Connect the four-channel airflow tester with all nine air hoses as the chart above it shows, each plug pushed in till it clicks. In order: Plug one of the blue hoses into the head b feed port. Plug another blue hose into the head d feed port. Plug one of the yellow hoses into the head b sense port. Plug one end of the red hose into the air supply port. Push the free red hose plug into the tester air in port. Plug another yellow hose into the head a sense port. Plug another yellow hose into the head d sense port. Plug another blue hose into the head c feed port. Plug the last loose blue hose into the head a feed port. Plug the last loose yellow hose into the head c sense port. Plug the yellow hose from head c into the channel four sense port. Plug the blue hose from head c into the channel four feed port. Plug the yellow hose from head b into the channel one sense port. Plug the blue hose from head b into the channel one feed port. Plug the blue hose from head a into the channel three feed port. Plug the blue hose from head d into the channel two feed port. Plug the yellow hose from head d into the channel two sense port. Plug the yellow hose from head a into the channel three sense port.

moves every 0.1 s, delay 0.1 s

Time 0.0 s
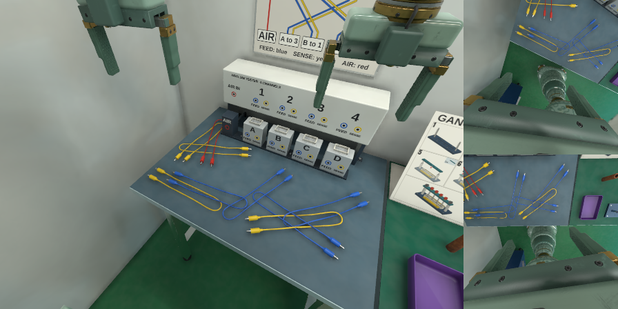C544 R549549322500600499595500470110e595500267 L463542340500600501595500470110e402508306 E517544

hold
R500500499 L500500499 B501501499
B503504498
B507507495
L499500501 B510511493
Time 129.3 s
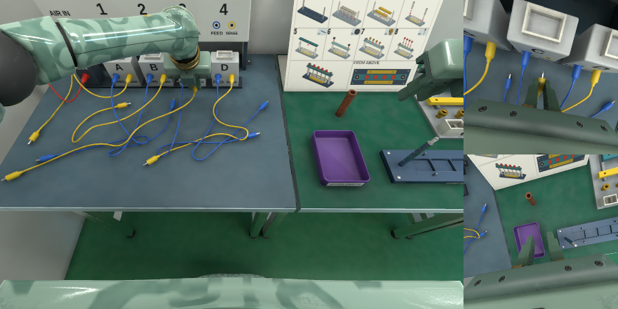C559 R586577327500594534600500499026e634523254 L474614377500594533600500500011e425544307 E500559

hold
hold
hold
hold
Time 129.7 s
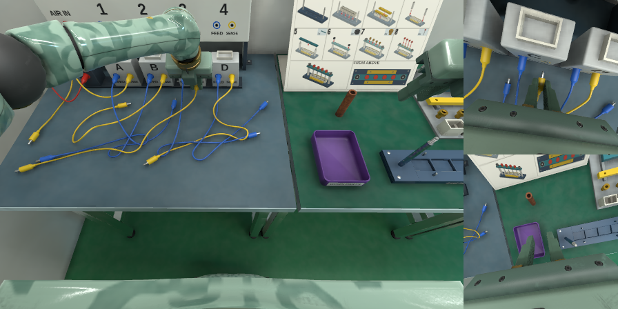C559 R586577327500594534600500499026e634523254 L474614379500594534600500499011e427546307 E500559

L498499499
hold
hold
hold
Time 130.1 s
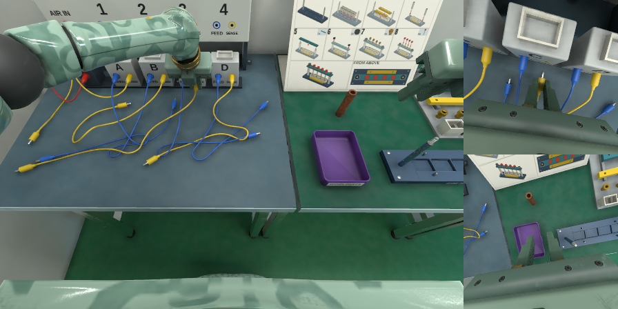C559 R586577327500594534600500499026e634523254 L474614379500594534600500499011e426546307 E500559

L500499505
L500499509
L500499509
L500499508
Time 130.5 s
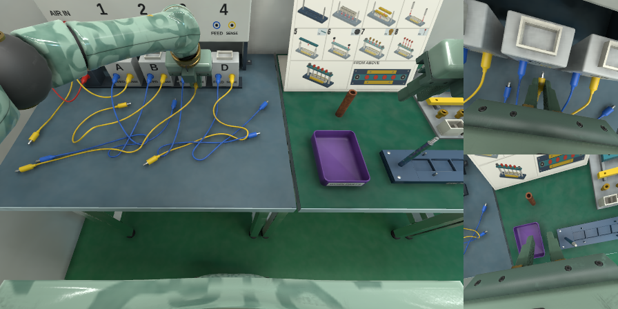C559 R586577327500594534600500499026e634523254 L474614381500594534600500499011e428546308 E500559

L500499508
L500500508
L500500509
L498500511
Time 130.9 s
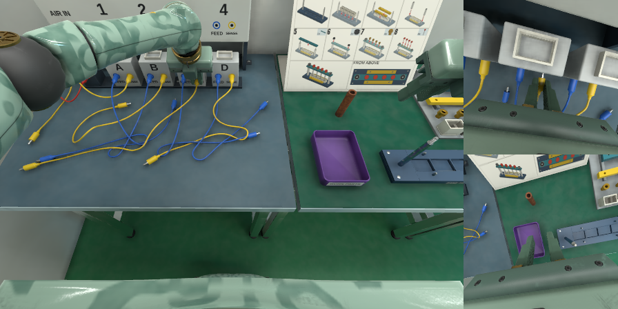C559 R586577327500594534600500499026e634523255 L474614385501594534600500499011e432547308 E500559

L498500510
L498500510501500500500
hold
hold
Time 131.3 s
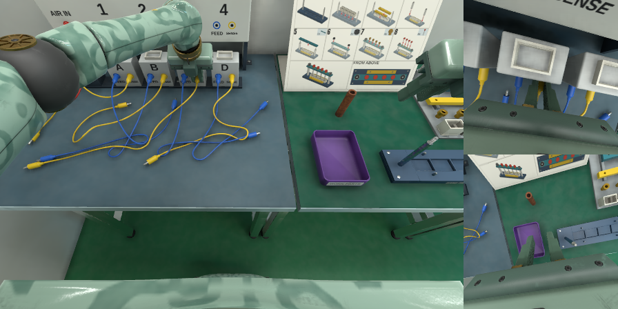C559 R586577328500594534600500499026e634523255 L474614387501594533600499498011e437548309 E500559

L498500503
L498500500
hold
L498500500
